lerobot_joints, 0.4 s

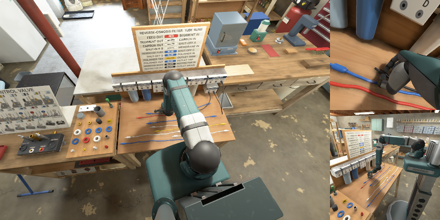R joints 3 81 97 -38 28, 587 1 -2, 13 28 -95, 91 -42 0, 1, tips 19 33 107, 19 54 109, 7 44 65. Torso joints 843. Base. Head -18 58. Camera 4 152 980, 50 -16 -85, -31 -95 0
{"j1.pos": 3.1, "j2.pos": 80.8, "j3.pos": 96.9, "j4.pos": -38.2, "j5.pos": 28.0, "grip.pos": 1, "thumb_x.pos": 19.0, "thumb_y.pos": 32.7, "thumb_z.pos": 106.9, "index_x.pos": 18.6, "index_y.pos": 54.0, "index_z.pos": 109.1, "middle_x.pos": 6.5, "middle_y.pos": 43.6, "middle_z.pos": 65.1, "t1.pos": 843.2, "forward.pos": 0.0, "left.pos": 0.0, "turn_left.pos": 0.0, "pan.pos": -18.0, "tilt.pos": 58.3}

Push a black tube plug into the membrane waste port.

{"j1.pos": 4.7, "j2.pos": 67.8, "j3.pos": 107.0, "j4.pos": -31.0, "j5.pos": 36.4, "grip.pos": 0, "thumb_x.pos": 20.0, "thumb_y.pos": 49.8, "thumb_z.pos": 96.5, "index_x.pos": 23.8, "index_y.pos": 32.7, "index_z.pos": 93.5, "middle_x.pos": 6.5, "middle_y.pos": 44.6, "middle_z.pos": 63.6, "t1.pos": 843.2, "forward.pos": 0.0, "left.pos": 0.0, "turn_left.pos": 0.0, "pan.pos": -18.1, "tilt.pos": 58.3}
